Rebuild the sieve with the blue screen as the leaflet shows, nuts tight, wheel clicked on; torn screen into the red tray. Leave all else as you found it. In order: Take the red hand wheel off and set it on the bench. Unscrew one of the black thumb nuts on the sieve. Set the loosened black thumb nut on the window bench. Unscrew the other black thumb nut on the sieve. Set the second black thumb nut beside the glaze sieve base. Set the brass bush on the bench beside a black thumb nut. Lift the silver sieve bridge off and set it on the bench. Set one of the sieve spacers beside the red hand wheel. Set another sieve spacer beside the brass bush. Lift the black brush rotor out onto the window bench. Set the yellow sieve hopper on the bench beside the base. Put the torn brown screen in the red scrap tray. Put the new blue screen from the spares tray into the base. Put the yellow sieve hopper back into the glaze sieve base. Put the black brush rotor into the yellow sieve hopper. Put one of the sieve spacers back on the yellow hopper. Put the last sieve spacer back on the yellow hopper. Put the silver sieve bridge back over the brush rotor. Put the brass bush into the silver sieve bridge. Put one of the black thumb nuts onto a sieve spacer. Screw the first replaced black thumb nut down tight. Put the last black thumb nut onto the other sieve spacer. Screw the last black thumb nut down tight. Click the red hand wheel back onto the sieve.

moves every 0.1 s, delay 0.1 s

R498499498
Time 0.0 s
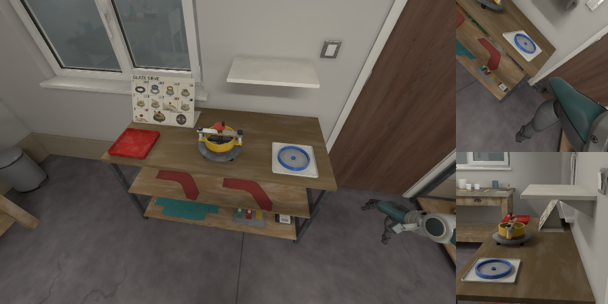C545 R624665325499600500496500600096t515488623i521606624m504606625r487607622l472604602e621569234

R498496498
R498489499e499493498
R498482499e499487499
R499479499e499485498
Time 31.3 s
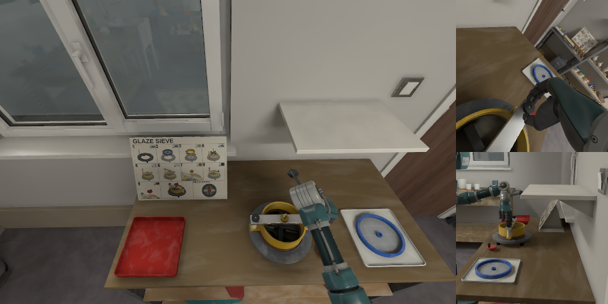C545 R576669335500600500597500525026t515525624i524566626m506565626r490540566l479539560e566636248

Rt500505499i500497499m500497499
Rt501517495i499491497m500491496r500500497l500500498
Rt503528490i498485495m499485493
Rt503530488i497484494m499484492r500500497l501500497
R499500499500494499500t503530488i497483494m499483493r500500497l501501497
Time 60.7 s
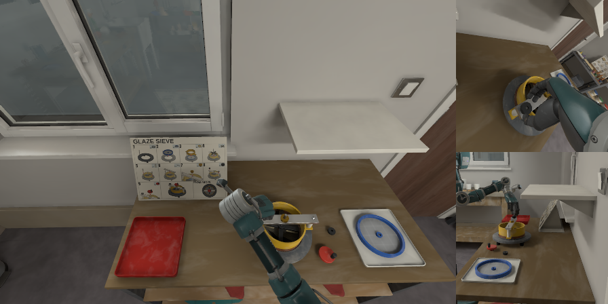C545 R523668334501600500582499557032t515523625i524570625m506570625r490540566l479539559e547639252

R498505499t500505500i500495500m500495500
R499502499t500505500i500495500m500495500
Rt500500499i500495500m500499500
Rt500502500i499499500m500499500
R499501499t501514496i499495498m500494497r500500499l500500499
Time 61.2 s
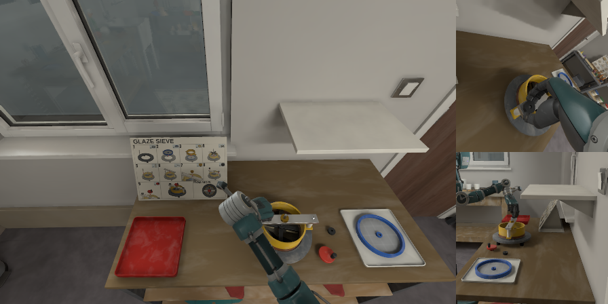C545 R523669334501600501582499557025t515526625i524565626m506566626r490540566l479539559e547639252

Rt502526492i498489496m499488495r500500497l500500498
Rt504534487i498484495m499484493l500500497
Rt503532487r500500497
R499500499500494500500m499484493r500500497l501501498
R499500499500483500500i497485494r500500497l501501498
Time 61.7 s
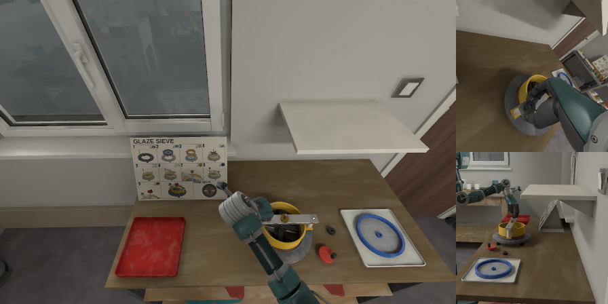C545 R522669334501600500582499557021t515529624i524564625m506565625r490540563l479539557e547639252

R500500498500474500500r500500497l501501498e533496494
R500500498500470500500
R500500499500470500500t499530488r500501497l500500498
R499500499500470500500t495530487m501486494l500500498
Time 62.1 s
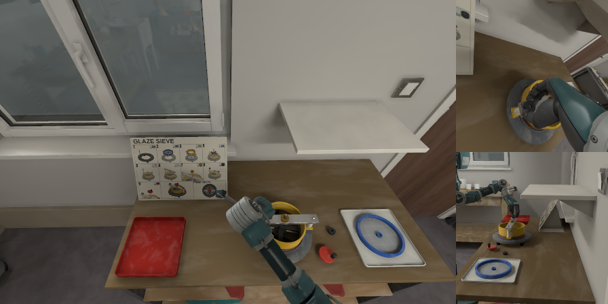C545 R523669334500600500562499578019t521530624i524564625m504564625r490540560l479540554e557638249

R498499500500473500500
R498500500500510500500t490530488i498483495m502488495r499501498l500501498
hold
Rt489531487i497483494m501489495r499501499
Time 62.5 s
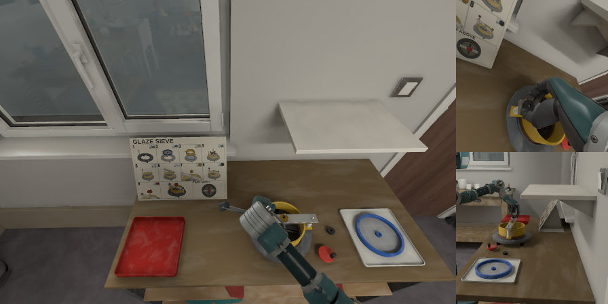C545 R522669334500600500551500586020t521529624i525565625m505563625r490541557l479541552e559638249

hold
R499500500
R498500500500497501500t495533485i497482493m500485493r500501500l500501500
R497500501500493501500t495534485i497481493e512497501
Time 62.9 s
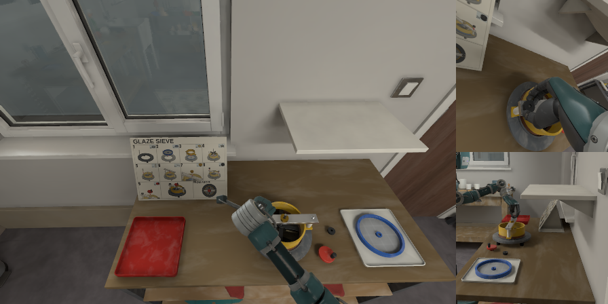C545 R522669334501600500553500585020t517529624i524565625m505564625r490542556l478541551e560638249

R497500501501492501500
R497500501501494501500
hold
R497500501500499501500
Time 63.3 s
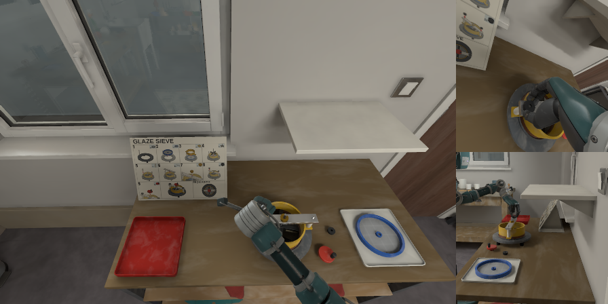C545 R522669334500600501547499588019t517530624i524564625m504563625r490543556l478542551e563637249

hold
R497500501500499501500t494534485m502485493
R497500501500494500500
R497500501500491500500
R496500501500492501500t493534484
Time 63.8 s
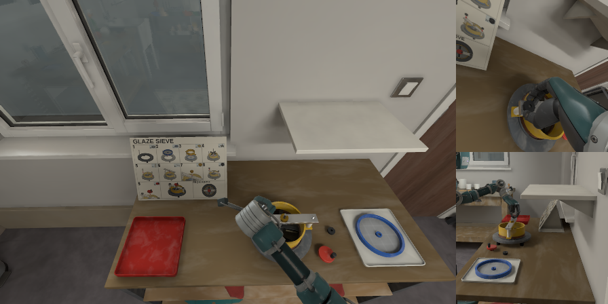C545 R522669334500600500545500589020t517529624i524564625m505563625r490543556l478542551e564636249

hold
R497500501
Rt503533486i497485494
Rt510527491i498490497m499484494
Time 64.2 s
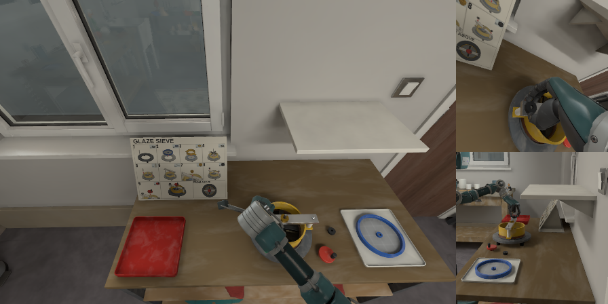C545 R522669334499600500539500592017t500531622i524559624m507566625r490543556l478542551e566636248

Rt508514497i499496498m499492497
R500498499t502500500i500501500m499500500
R500498499t501499500i500501500m500501500
Rt500499500i500501500m500502500
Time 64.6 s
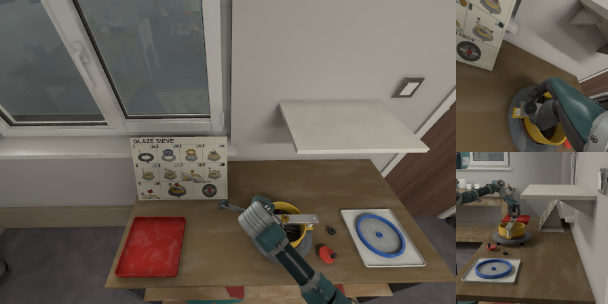C545 R522669334499600501538500592021t502528622i525561624m507567625r490543556l478542551e566636248

Rt500499500i500501500m500502500
Rt500498500i500502500m500503500
R499500499500510500500t505491500i500510500m500508500r500499502l501498502
R499500499500527500500t509492501i499512500m500506500r500498506l500499503
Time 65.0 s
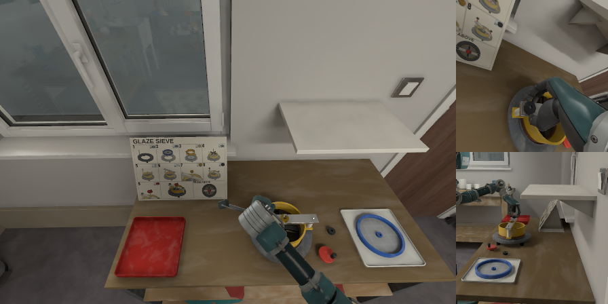C545 R522669334499600500539500592025t502526622i525564625m507570625r490543556l478542551e565636248

R497500499500532500500t510495502i499509501m499503500l501498505
R497500499500521499500t508499501l500499503
Ri500500501r500500502
Ri500499500r500500502l501499503
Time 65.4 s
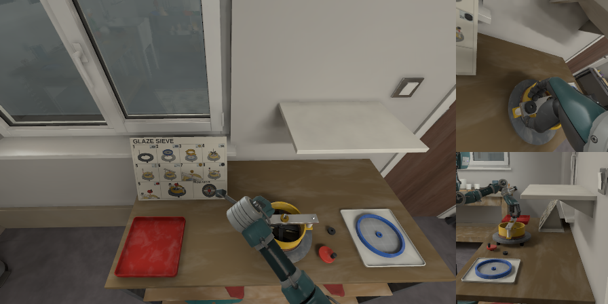C545 R522669334499600500566500575040t512520624i524575625m506574625r490541562l479540556e554639249

Rt501500500r500500502
Rr500500502
Rr500500502l500500502
hold
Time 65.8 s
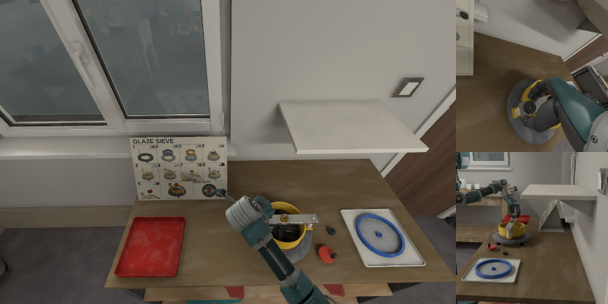C545 R522669334500600500567500574039t514520624i524574625m506574625r490540565l479539558e554639250

hold
hold
R499500500
hold
hold
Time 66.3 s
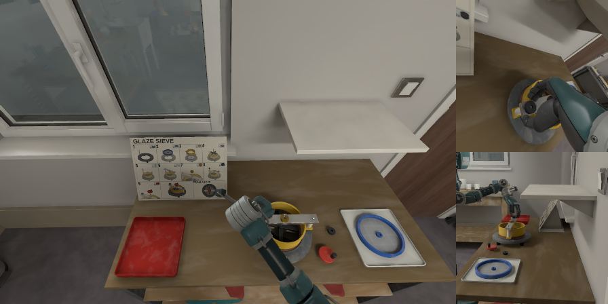C545 R522669335500600500567500574039t514520624i524574625m506574625r490540566l479539560e554639250

hold
R500499498t501502500i500497500m500497500
R501498498t501504500i500495500m500495500
R501499498i500495500m500495500
Rt500503500i500495500m500495500
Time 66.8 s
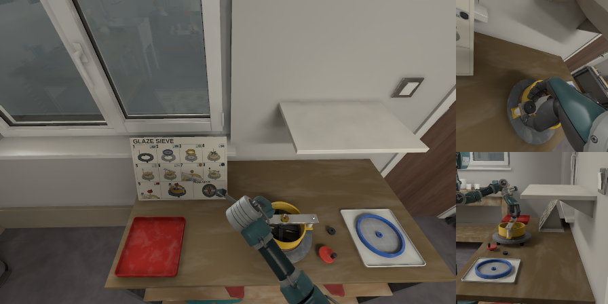C545 R522669334500600500567500574033t515522624i524570625m506571625r490540566l479539560e554639250

Rt500503500i500495500m500495500
R499499499t500503500i500495500m500495500
Rt500503500i500495500m500495500
R499500499500499500500t500499501i500499500m500499500
R498500498500489500500t501511497i499494498m500494497r500500499l500500499
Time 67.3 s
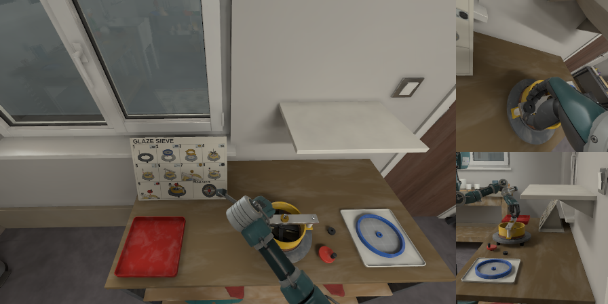C545 R522669334500600500567500574025t515525624i524565626m506566626r490540566l479539560e554639249

R498500498500478500500t502523493i498489496m499489495r500500497l500500497e529493496
R499500498500472500500t503531488i497484494m499484493l501500497
R499500499500471500500r500500497
R499500499500471500500t501529489i497484494m500484493r500500497l501501497
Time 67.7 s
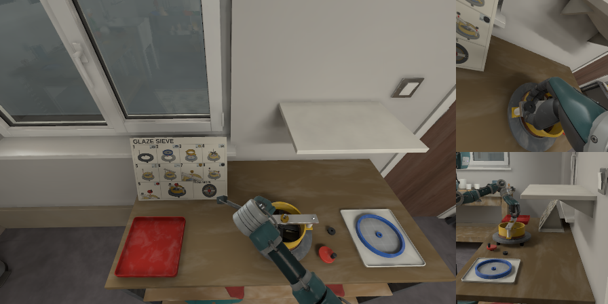C545 R522670334500600500543500590021t517528624i524563625m505565625r490540563l479539557e566636248

R500499499500470500500
R500500499500470501500r500500497
R500500499500471501500i498484495r500501497l500500498
R500500499500471500500e535478509
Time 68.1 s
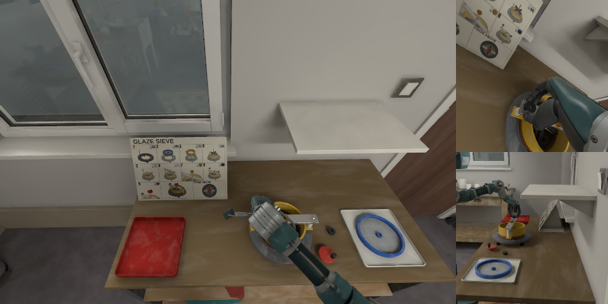C545 R522670334499600500503500600020t517528624i523563625m505564625r490540560l479540554e579630249

R500500500500473500500t500529489r500501497l500500498
R501500500500482500500
hold
Rt499530488r500501499l500501499
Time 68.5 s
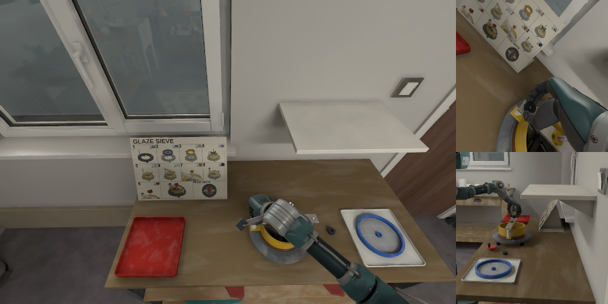C545 R522669334499600500474500596020t517528624i524562625m505564625r490541557l479540552e587624252

hold
hold
Rt500516495i499493497m500492497
Rt501500500i500500501m500499500r500499500l500499500
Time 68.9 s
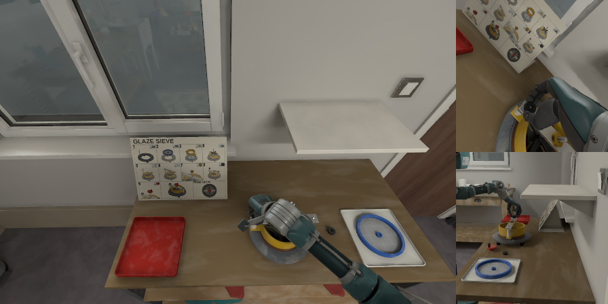C545 R522669334499600500472500596021t516527624i524562625m505564625r490542556l478541551e588623252

Rt501499500i500501500m500501500
Rt500499500i500501500m500502500
R500500499t500499500i499502500m500502500
Rt500498500i499502500m500503500
Rt499493500i499510500m500508500r500499502l501499502
Rt499490500i500515499m500510500r500499506l501499505
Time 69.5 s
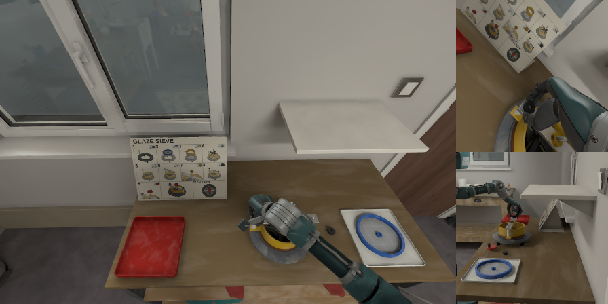C545 R522669334499600500473500596031t516523624i523568626m505569625r490541557l478540552e587623251

Rt499493500i500512499m501508500r500499505
Ri500504500
Ri500499500r500500502l500500502
Rr500500502
Rl500500502
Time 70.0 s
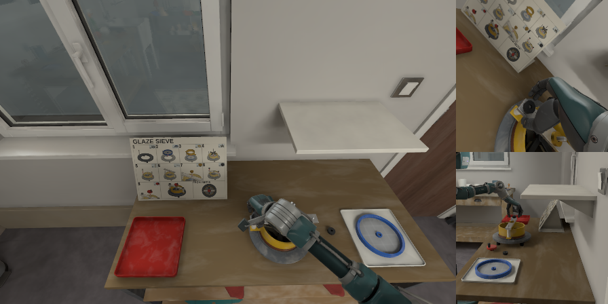C545 R522669334499600500473500596047t515516624i523577625m506577625r491540563l479539557e587623251

Rt500501500r500500502
Rr500500502l500500502
hold
Rr499500502
R499499499
hold
hold
R499500499
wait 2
R497499505
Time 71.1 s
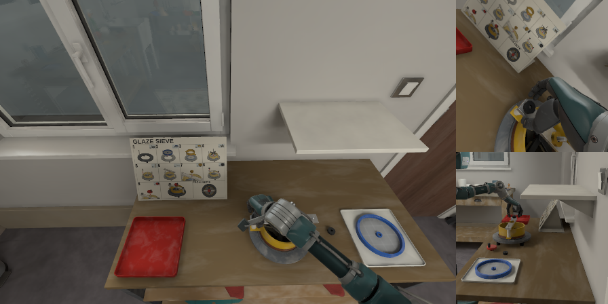C545 R522669334499600500473500596046t515516624i523577625m506577625r490540566l478539559e587623251

R497499511
R503498516
R509499516
R507498520t499504500
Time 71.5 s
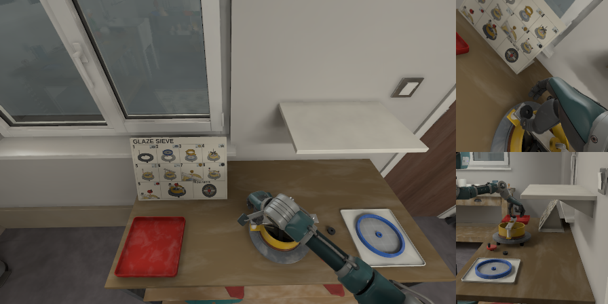C545 R523669339499600499473500596052t516510624i523577625m506577625r490540566l478539559e587623255

R498498521t498508500
R486499517t500509500
R479499508t503510500
R477499496t505508500
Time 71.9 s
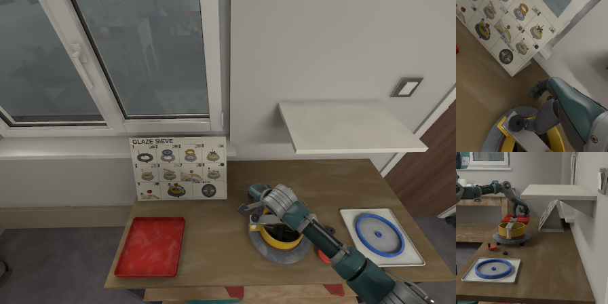C545 R520669346499600500472500596045t510518624i523577625m506577625r490540566l478539559e582624260

R480499485t507504500
R491499479t504499500
R502500478t501497500
R512500484t499495500
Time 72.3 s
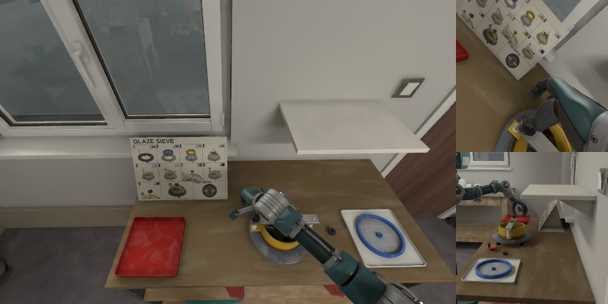C545 R516669340499600500473500596040t518522624i523577625m506577625r490540566l478539559e581626258

R519501491t496493501
R521500502t495492501
R520500512t492494500
R510499520t491500499
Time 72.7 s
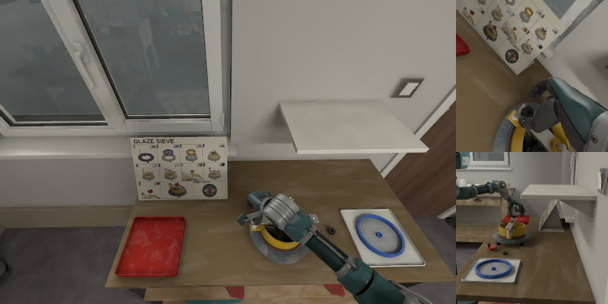C545 R522669338499600500473500596051t520512625i523577625m506577625r490540566l478539559e586624254

R498499522t493504499
R485499517500499500500t497505500
R479499508t501505500
R478498496t504506500
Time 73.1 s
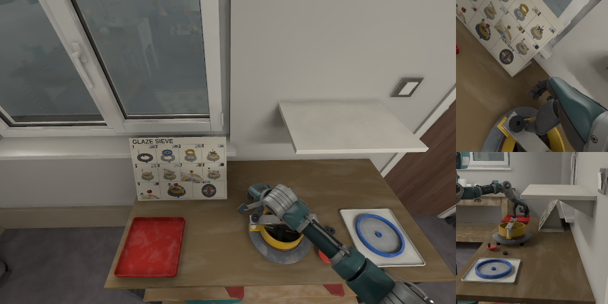C545 R520669346499600500472500596047t507515624i523577625m506577625r490540566l478539559e582624260

R481499485t507503500
R490500478t508499501
R501501476t507495501
R512501481t505491502
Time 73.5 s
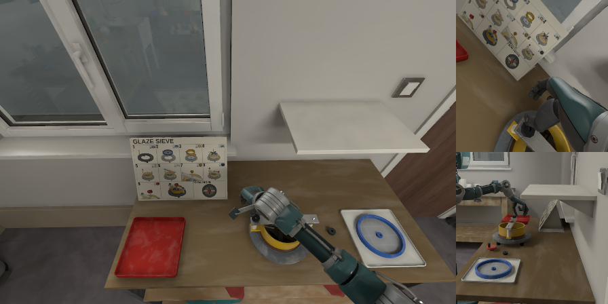C545 R516668340499600500472500596037t517525623i523577625m506577625r490540566l478539559e582626257

R520501489t501489502
R522501501t497489501
R520501511t494492500e512490505
R510499520t492498500
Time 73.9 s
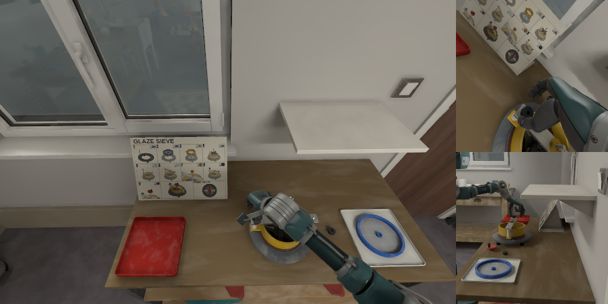C545 R523669339499600500472500596053t521509625i523577625m506577625r490540566l478539559e587623255

R499499522t492503500
R486499517t495508500
R479499508t499511500
R477498497t504512500
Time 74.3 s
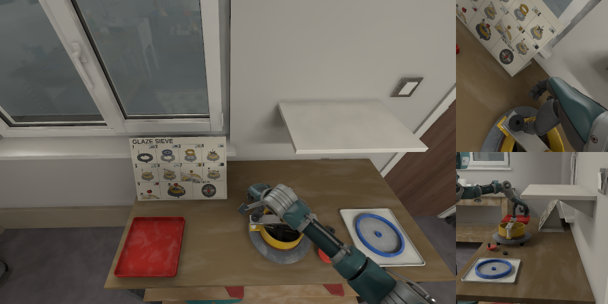C545 R521669346500600499472500596054t507508624i523577625m506577625r490540566l478539559e584623259

R480499486t509509500
R487499478t512504500
R499500475t511497501
R512501481t507493501
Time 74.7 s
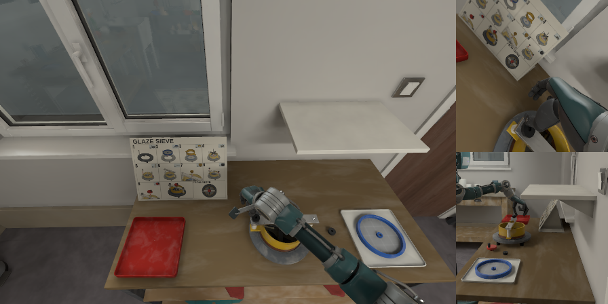C545 R516668339499600500472500596038t517524623i523577625m506577625r490540566l478539559e582625257

R520500490t503492501
R521500502t499493501
R518500512t494494501
R510499520t491498500
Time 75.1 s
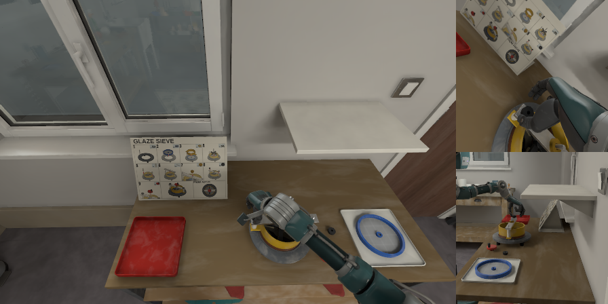C545 R523668339499600499472500596052t524510625i523577625m506577625r490540566l478539559e587623256

R499499522t490504500
R487499518t492510500
R478499510t498512500
R476498498t503512500
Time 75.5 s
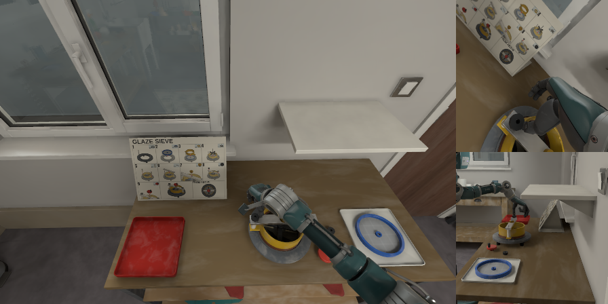C545 R521668345500600499472500596052t508510624i523577625m506577625r490540566l478539559e584623259

R479499487t508509500
R489500478t509502500
R499500476t508497500
R504500484t504494501
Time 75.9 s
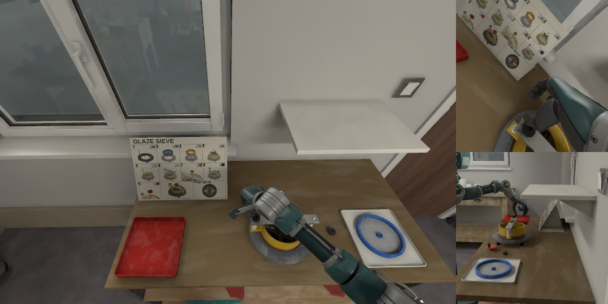C545 R516668341499600500472500596036t516526623i523577625m506577625r490540566l478539559e581626259

Rt500491501
R500500499t498492501
Rt497493501
Rt496494501
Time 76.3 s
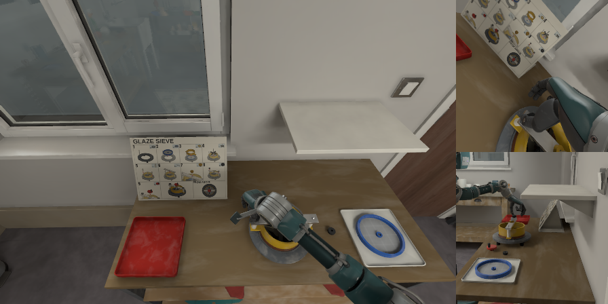C545 R517668338499600500472500596044t519519624i523577625m506577625r490540566l478539559e583625256

R504499497t496495500
R512499495t495497500
R518499499
R519500507
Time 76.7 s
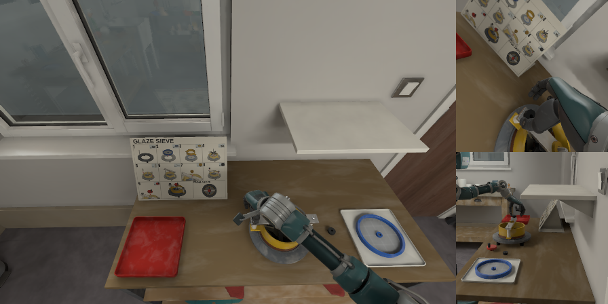C545 R521668338499600500472500596051t516512625i523577625m506577625r490540566l478539559e586624255

R512500516t497503499
R502499521t498504499
R490499518t499505499e491500516
R482499511t501505500e488503514
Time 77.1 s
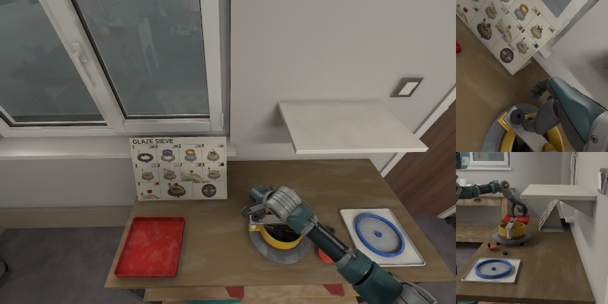C545 R523668345499600500472500596049t511513624i523577625m506577625r490540566l478539559e584623259

R479499501t503505500
R479499490t506504501
R484499481t509501501
R494500476t509496501
